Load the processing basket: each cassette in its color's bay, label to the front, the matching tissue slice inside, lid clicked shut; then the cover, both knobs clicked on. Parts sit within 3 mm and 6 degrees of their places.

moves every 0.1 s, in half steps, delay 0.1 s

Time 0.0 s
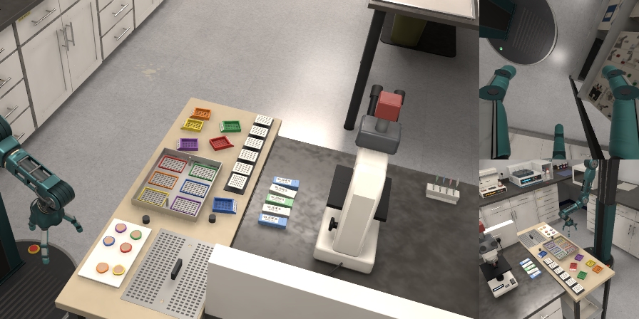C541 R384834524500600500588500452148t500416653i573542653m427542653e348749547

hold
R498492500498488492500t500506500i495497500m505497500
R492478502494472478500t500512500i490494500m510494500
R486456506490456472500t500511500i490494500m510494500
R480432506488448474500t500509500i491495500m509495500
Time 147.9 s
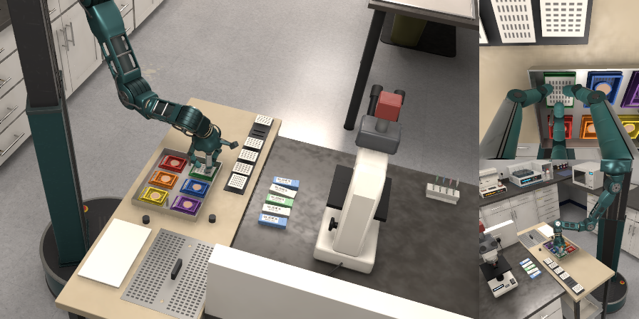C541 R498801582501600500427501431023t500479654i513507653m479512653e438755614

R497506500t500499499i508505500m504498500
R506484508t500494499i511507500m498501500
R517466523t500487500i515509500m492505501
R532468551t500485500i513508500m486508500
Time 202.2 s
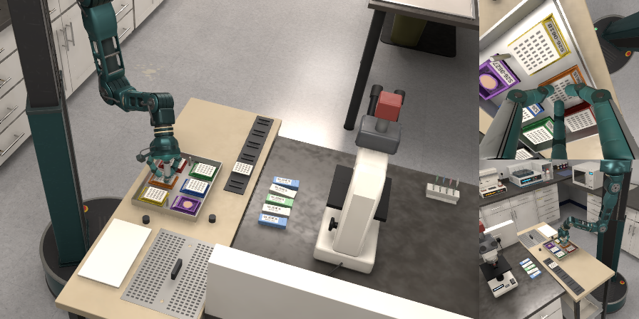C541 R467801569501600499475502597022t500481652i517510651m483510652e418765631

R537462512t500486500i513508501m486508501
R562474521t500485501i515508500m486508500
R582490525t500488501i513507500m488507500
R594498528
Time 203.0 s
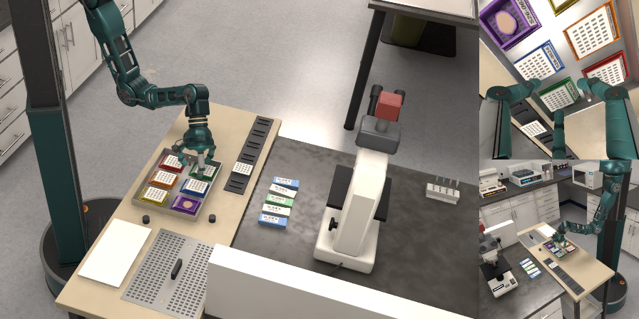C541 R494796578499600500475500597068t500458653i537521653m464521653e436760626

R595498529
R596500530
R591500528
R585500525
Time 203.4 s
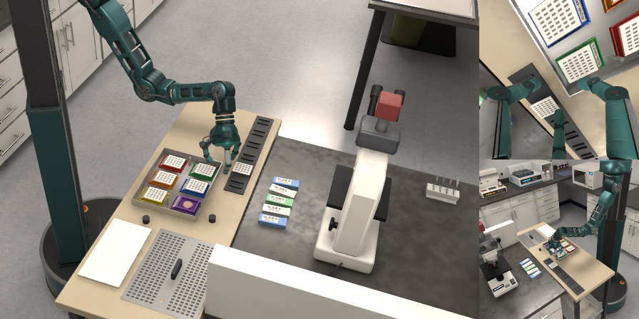C541 R514796584500600500475500597068t500458652i537521653m464521653e450753625

R568498521
R542500513
R519500506
R506500503
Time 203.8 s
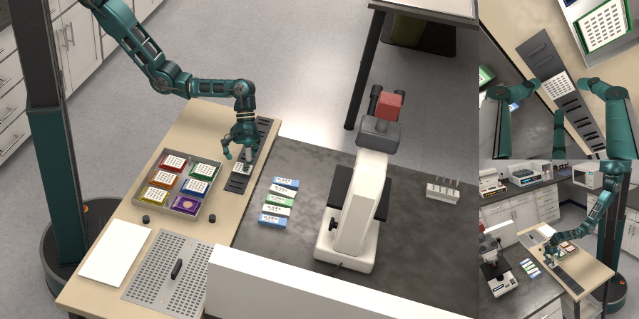C541 R529796589500600500475500597068t500458652i537521653m464521653e462745625

hold
hold
hold
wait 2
R500502500
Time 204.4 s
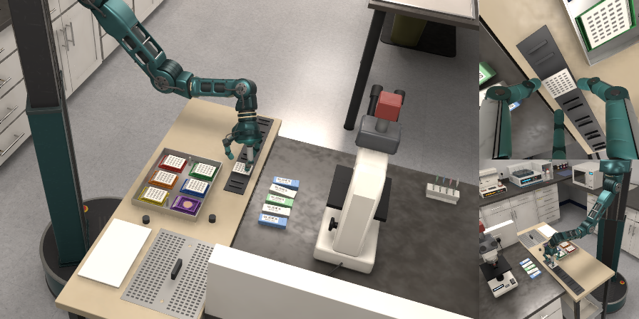C541 R530796589500600500475500597068t500458652i537521653m464521653e462744625

R500512500
R500524500
R499536499
R499542499
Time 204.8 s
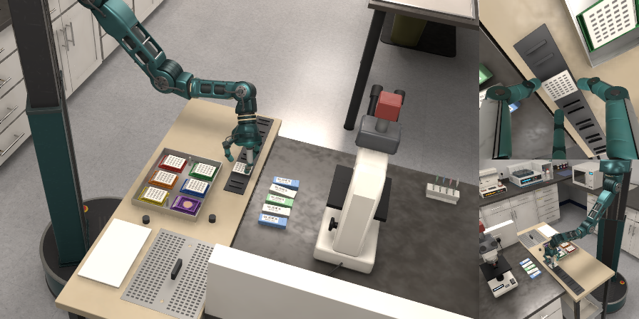C541 R530799589500600500475500597068t500458652i537521653m464521653e462744626

R500534500
R500518500
R500506500
hold
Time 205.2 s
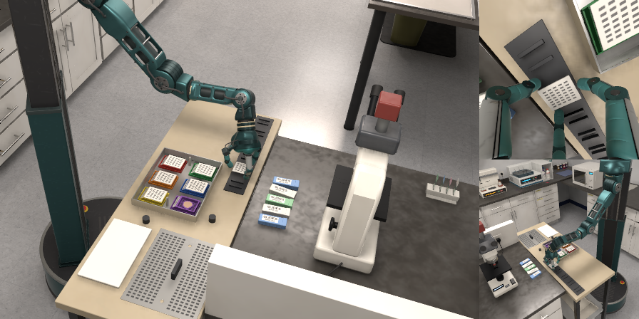C541 R530805589500600500475500597068t500458652i537521653m464521653e462744625

hold
Rt500503500i497498500m503499500
Rt500505500i495497500m504497500
Rt500505500
Rt500505500i495497500m505497500
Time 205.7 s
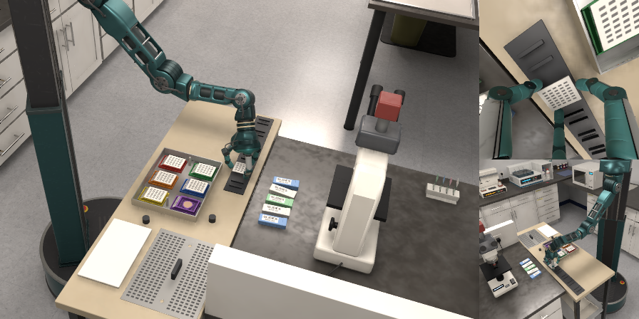C541 R529805589500600500475500597061t500461653i534519653m466519653e462744625

Rt500505500i495497500m505497500
Rt500501499i498499499m502499499
Rt500503499i496498498m504498498
hold
Ri497498499
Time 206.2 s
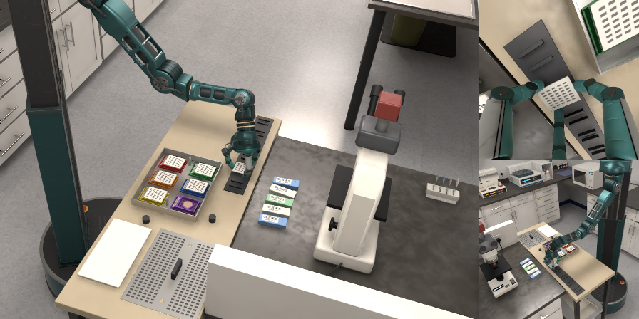C541 R529805589500600500475500597056t500463652i531518652m468518652e462744625

Rm503498500
hold
R500498500
R499488499
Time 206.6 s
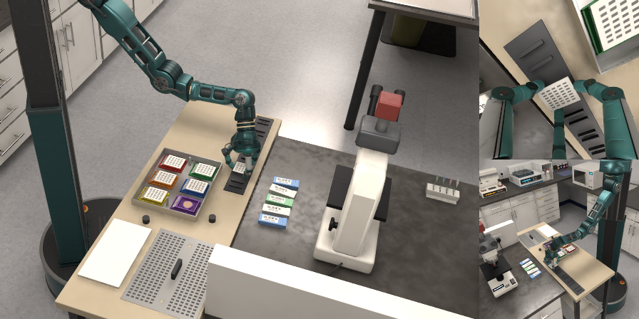C541 R529805589500600500475500597056t500463652i531518652m468519653e462744625

R494476495
R479464478499502501500
R463458461
R447470442
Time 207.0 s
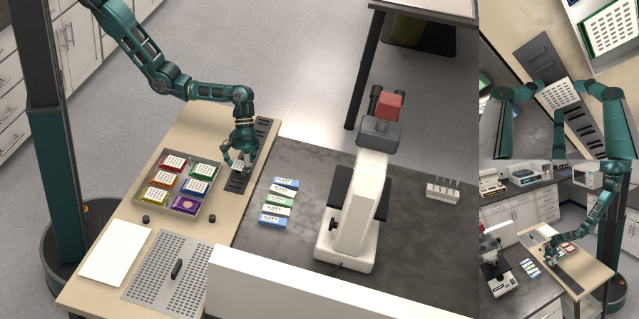C541 R527799586500600500476500597056t500463652i531518652m468519653e461745625

R435488431
R430498426
R429500423
R429500423
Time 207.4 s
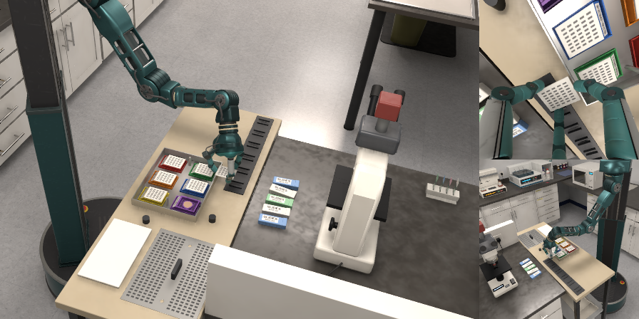C541 R513797571500600500476500597056t500463652i531518652m468519653e453750620

R430500426
R430500426
R430500426500502500500m504497499
R434500430
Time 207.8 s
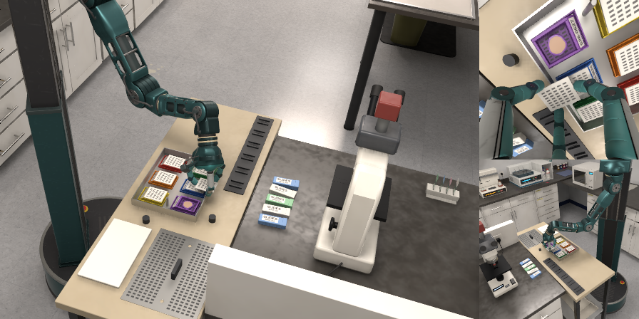C541 R498797555500600500476500597056t500463652i531518652m468518653e445752614

R443500438
R459500455
R476500476
hold
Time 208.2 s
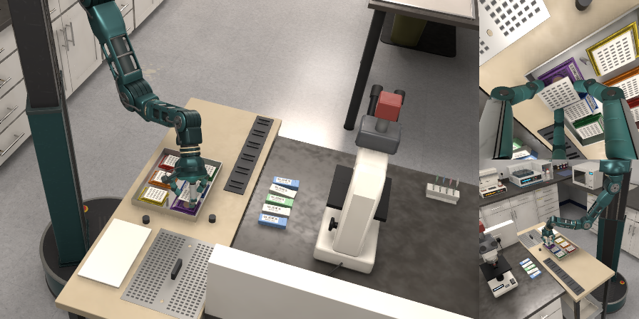C541 R487797544500600500476500597056t500463652i531518652m468518653e440752608

R499500499
hold
hold
hold
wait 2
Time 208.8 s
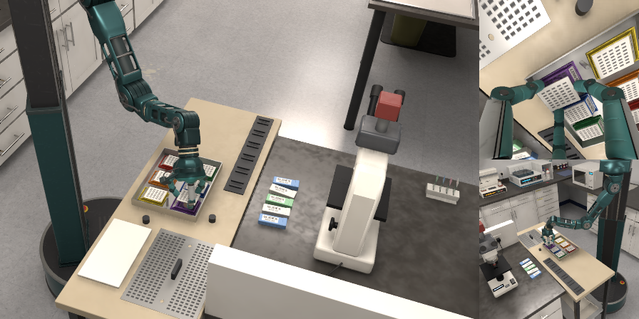C541 R487797543500600500476500597056t500463652i531518652m468518653e439752608

R499502499500498500500i498499500m504497499
R499506499m504496499
R499516499500498500500m504497499
R499524499
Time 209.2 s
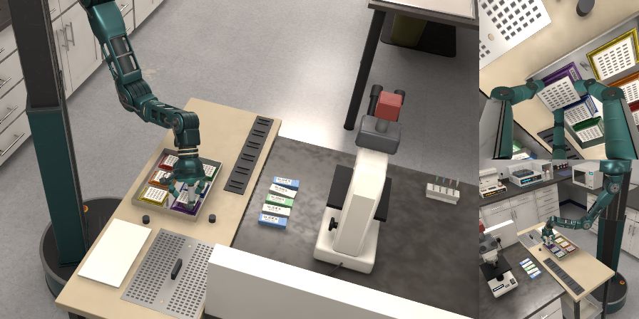C541 R487798543500600500475500597056t500463652i531518653m468518653e439753608

R499524501
R499516501
R500510500
R500506500
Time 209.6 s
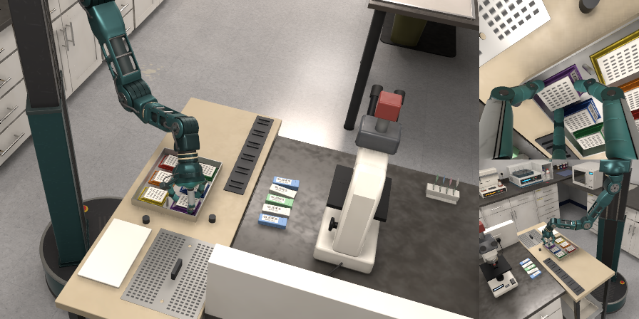C541 R487802543500600500475500597056t500463652i531518653m468518653e438753608

R500504500
R500504500
hold
hold
R500500500t500501500i499499500m502498500
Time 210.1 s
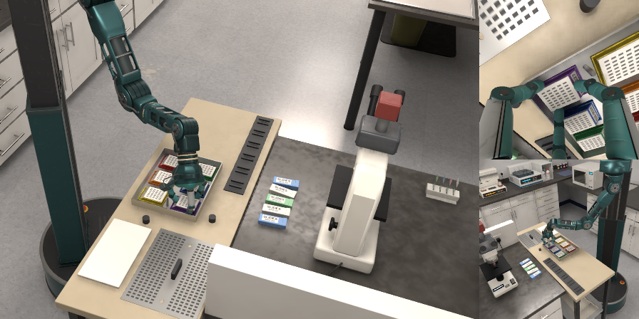C541 R486803543500600500475500597056t500463652i531518653m468518653e438753608

Rt500501500i499500500m500500501
R500496500t500499500i501501500m499501500
R500490500t500498500i502501500m499501500
R500484500t500497500i503501500m498501499
R501482501t500503500i497498500m504498500
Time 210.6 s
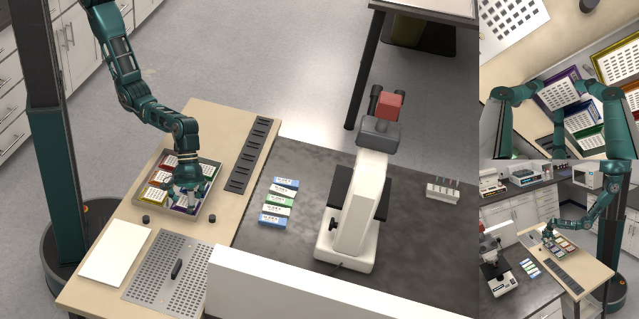C541 R486802543500600500475500597059t500462653i532519653m467519653e438753608

R503486500t500507500i495497500m505497500
R503492500t500507500m505497500
Rt500505500i495497500m505497500
R500498500t500501500i499499500m502499500
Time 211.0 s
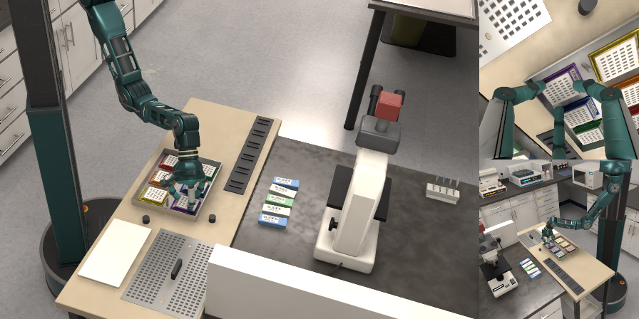C541 R487799543500600500475500597050t500467653i529517653m471517653e439753608

Rt500511497i487492495m514492495
Rt500503500i498499500m503499500
Rt500506499i493496498m507496498
R500504500t500497501i504502502m496502502
